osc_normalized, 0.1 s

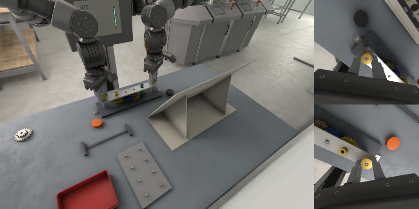R 480 -135 936, 0 0 -100, 66 -75 0, 27. L 481 119 937, 0 0 -100, 54 -84 0, 27. Base. Camera 1010 -214 1401, -57 40 -71, 52 85 6

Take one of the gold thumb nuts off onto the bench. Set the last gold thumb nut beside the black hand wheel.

[0.000, 0.000, 0.000, -0.002, 0.004, 0.362, 0.69, 0.000, 0.000, 0.005, 0.000, 0.001, 0.361, 0.69, 0.000, 0.000, 0.000]
